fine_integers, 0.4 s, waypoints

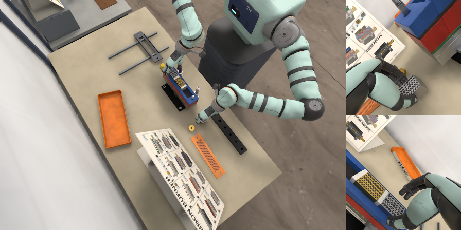R 516 59 149, 0 0 -100, 100 6 0, 44, tips 13 11 104, 18 67 106, 4 68 105. L 493 296 37, 0 0 -100, -100 -6 0, 24, tips 14 -21 104, 17 -58 105, 4 -58 105. Base. Camera 782 453 940, -18 -26 -95, -85 52 2
51574,5879,14905,-21580,-22826,32,4425,1252,1072,10428,1775,6749,10556,361,6765,10537,49281,29551,3690,-22828,21579,-59,2361,1368,-2141,10427,1733,-5757,10489,351,-5766,10545,0,0,0

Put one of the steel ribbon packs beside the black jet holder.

51538,5822,13251,-21578,-22818,22,4439,1271,1145,10431,1773,6717,10579,361,6719,10551,49354,29561,2843,-22831,21573,-50,867,1422,-4012,9840,1747,-4588,10123,412,-5012,10244,-5,3,0
